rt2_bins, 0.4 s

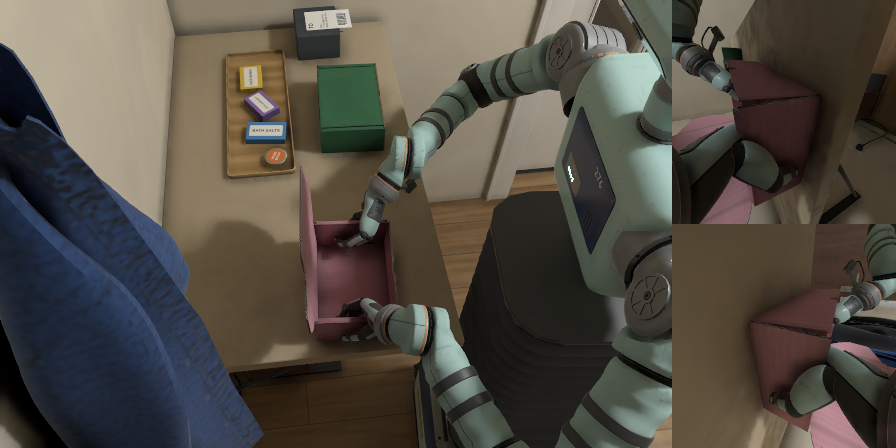R 446 -107 888, 73 -8 -68, 3 100 -8, 4, tips 12 30 103, 17 47 104, 4 47 104. L 445 101 884, 68 14 -72, -10 99 10, 4, tips 14 -32 103, 14 -47 103, 3 -48 103. Base. Camera 457 596 1881, 0 -59 -80, -100 1 -1

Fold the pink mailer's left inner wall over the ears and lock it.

0 128 128 128 128 128 128 255 128 128 128 128 128 128 128 128 128 128 128 129 127 130 128 254 128 128 128 128 128 128 128 128 128 128 128 128
